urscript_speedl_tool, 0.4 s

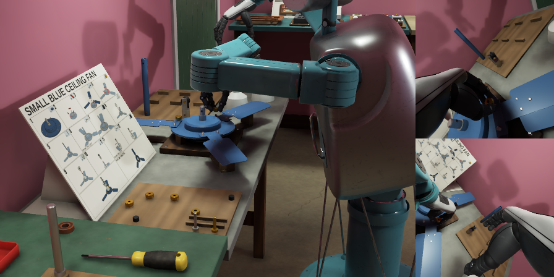R 83 344 1769, 0 100 0, -100 0 -3, 86, tips 15 -4 124, 21 97 125, 4 98 125. L 17 524 1638, 0 100 0, 88 0 -47, 11, tips 16 -34 124, 24 -60 125, 6 -60 125. Base. Camera 616, -1 36 93, 100 2 0

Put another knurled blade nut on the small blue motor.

speedl(in_tool([0.000, 0.000, 0.000, 0.00, 0.00, 0.00]), a=5) # right
rq_move(24) # right
set_thumb([0.000, 0.000, 0.000]) # right
set_index([0.000, 0.000, 0.000]) # right
set_middle([0.000, 0.000, 0.000]) # right
speedl(in_tool([0.000, 0.000, 0.015, 0.00, 0.00, 0.00]), a=5) # left
rq_move(255) # left
set_thumb([0.000, 0.000, 0.000]) # left
set_index([0.000, 0.000, 0.000]) # left
set_middle([0.000, 0.000, 0.000]) # left
set_base([0.000, 0.000, 0.000])
